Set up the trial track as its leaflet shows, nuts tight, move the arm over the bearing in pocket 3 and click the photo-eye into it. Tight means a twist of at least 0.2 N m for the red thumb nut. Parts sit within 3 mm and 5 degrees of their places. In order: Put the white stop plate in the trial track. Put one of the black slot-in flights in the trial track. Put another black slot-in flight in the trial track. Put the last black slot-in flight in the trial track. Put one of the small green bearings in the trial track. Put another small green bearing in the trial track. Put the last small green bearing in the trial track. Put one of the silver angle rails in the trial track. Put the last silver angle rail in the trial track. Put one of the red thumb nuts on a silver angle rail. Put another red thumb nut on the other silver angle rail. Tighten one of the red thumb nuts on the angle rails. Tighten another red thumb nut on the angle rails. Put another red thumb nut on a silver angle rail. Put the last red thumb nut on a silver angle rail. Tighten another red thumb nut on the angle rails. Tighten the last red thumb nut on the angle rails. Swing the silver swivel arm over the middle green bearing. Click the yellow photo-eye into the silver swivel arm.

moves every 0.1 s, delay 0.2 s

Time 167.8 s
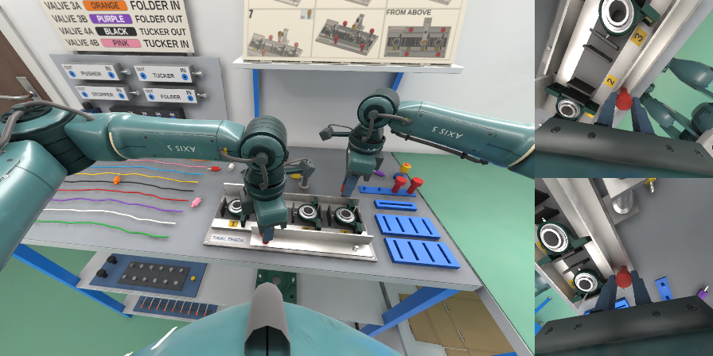C541 R554590339501600499531501595026e613540292 L501589308500600500526500403026e426535309 E500541

hold
hold
R500499500500500500514 L500499499500500500515
R500499500500500500508 L500499499500500500508
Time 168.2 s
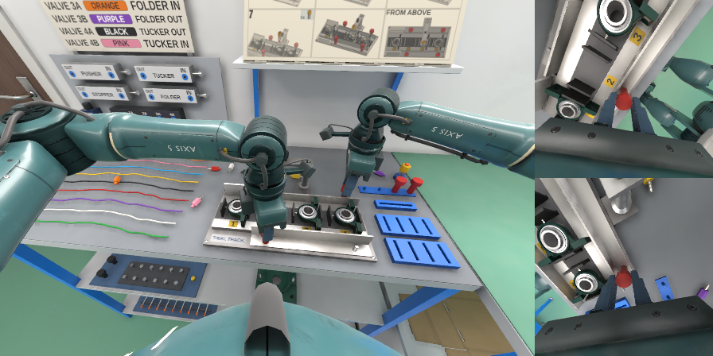C541 R554590339501600499531501595026e613540292 L501589308500600500525500403026e426535309 E500541

hold
hold
R500501500500488500500 L500500501499488500500
R500500500500466500500 L500500501499466500500
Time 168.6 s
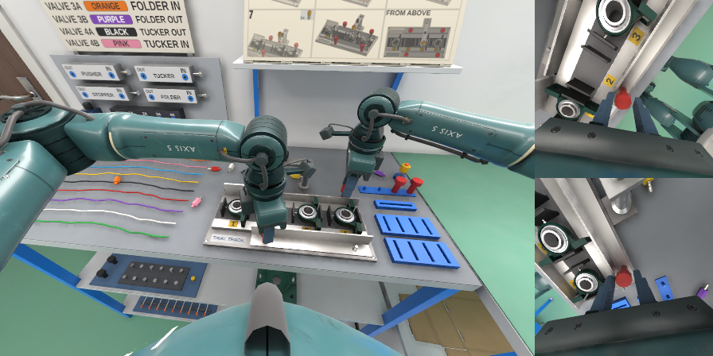C541 R554590339501600499531501595034e612540292 L501589308500600500525500403034e426535309 E500541

R500500500500450500500 L500500500500450500500
R500500500500445500500 L500500500500445500500e499492499
R500500500500445500500 L500500500500445500500
R500500500500444500500 L500499500500443500500
